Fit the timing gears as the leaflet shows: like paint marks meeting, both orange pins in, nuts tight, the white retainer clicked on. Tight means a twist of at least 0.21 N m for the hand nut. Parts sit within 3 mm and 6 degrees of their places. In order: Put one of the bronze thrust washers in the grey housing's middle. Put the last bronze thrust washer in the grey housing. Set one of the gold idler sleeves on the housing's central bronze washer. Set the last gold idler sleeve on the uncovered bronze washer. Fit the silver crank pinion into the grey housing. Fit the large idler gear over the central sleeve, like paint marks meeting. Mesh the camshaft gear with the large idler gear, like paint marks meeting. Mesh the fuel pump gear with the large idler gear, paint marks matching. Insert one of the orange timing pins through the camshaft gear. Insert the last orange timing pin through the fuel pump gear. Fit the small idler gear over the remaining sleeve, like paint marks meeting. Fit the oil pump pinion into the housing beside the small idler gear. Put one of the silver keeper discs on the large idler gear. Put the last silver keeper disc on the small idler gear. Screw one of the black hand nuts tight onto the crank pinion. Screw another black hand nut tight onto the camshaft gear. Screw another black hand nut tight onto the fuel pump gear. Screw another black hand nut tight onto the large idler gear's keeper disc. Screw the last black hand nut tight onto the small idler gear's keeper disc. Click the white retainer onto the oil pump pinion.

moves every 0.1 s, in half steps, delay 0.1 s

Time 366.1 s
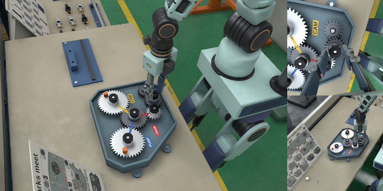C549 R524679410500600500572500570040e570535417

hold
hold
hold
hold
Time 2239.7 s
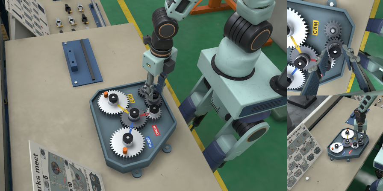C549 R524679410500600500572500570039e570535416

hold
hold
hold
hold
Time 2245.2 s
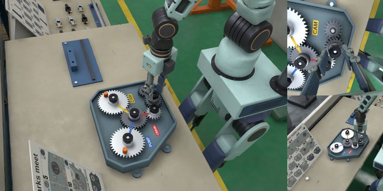C549 R524679410500600500572500570040e570535416

hold
hold
hold
hold
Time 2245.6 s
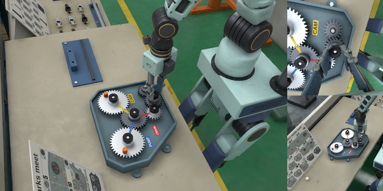C549 R524679410500600500572500570032e570535417

hold
hold
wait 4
R500500500500500500514
R500500500500500500509
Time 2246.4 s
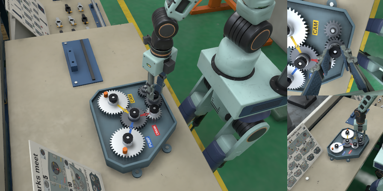C549 R524679410500600500572500570031e570535416

hold
hold
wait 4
R500500500500500500478
hold
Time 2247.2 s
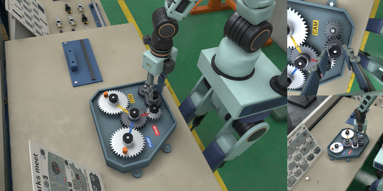C549 R524679410500600500572500570041e570535416

hold
hold
hold
hold
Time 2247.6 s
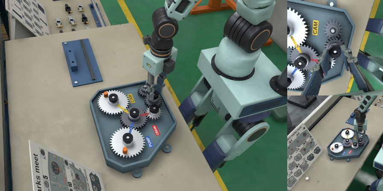C549 R524679410500600500572500570032e570535416

hold
hold
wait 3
R500500500500500500515
R500500500500500500509
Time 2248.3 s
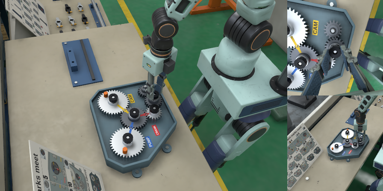C549 R524679410500600500572500570032e570535416

hold
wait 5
R500500500500500500478
hold
hold
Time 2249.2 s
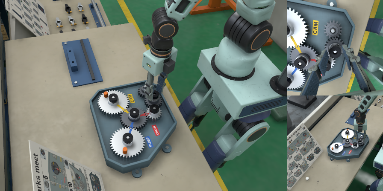C549 R524679410500600500572500570040e570535416

hold
hold
hold
hold
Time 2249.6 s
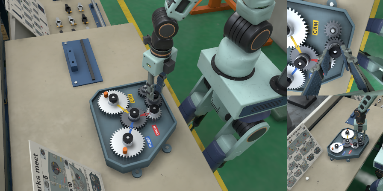C549 R524679410500600500572500570031e570535416

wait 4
R500500500500500500514
R500500500500500500509
hold
hold
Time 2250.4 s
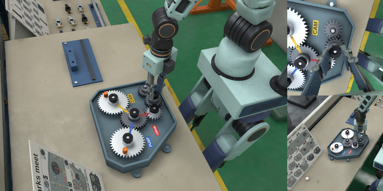C549 R524679410500600500572500570038e570535416

hold
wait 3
R500500500500500500478
hold
hold
